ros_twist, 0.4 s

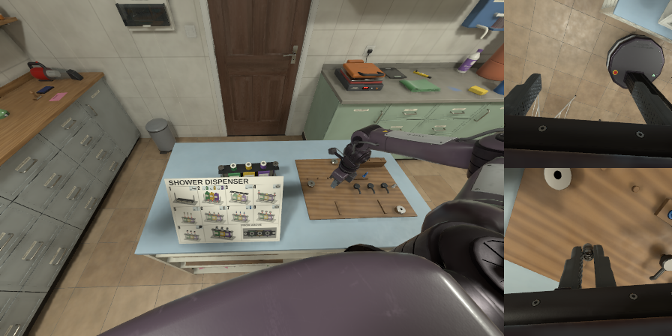R 409 -513 97, 0 0 -100, 33 -95 0, 13. L 326 482 458, 0 0 -100, 0 -100 0, 110. Base. Head -17 52. Camera 125 -24 753, 59 -18 -79, -30 -95 0

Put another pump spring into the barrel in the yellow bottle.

right_twist: {linear: {x: 0.120, y: 0.227, z: 0.088}, angular: {x: 0.00, y: -0.01, z: -0.02}}
right_gripper: {position: 0.000}
left_twist: {linear: {x: 0.002, y: 0.002, z: -0.001}, angular: {x: 0.00, y: 0.00, z: 0.00}}
left_gripper: {position: 0.110}
cmd_vel: {linear: {x: 0.000, y: 0.000}, angular: {z: 0.000}}
head: {pan: 0.00, tilt: 0.00}
